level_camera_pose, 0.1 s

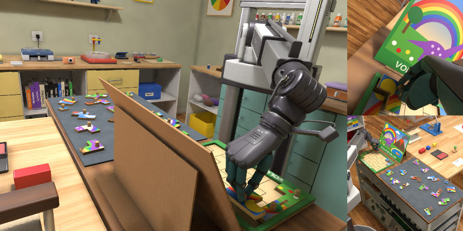R 173 302 412, 3 100 1, -92 3 -40, 3, tips 15 40 122, 24 62 122, 6 53 123, -8 30 72, -17 31 64. Base. Camera 360, 3 34 94, 100 -9 0
R543576353503600501408503460003t500500500i500500500m500500500r500500500l500500500 B500500500

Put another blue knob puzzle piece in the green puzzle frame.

R543578354502600502409502460000t502503500i499497499m500499500r500500499l501500500
